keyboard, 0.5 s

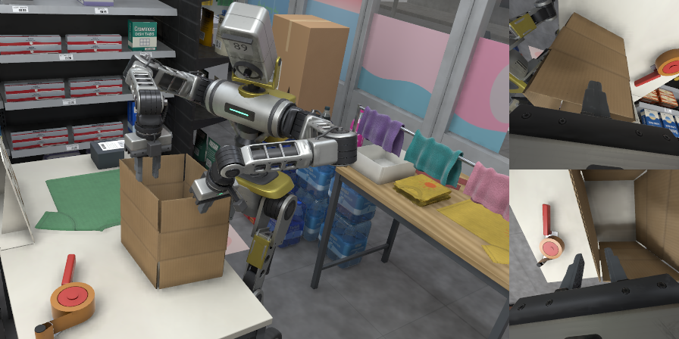R -216 618 1096, -2 100 3, 80 0 59, 36. L -58 672 1043, -28 89 37, -81 0 -59, 0. Base. Camera 956, 5 46 89, 99 -12 0

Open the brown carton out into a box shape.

R> a13 r4 w71 k7 l5 x18
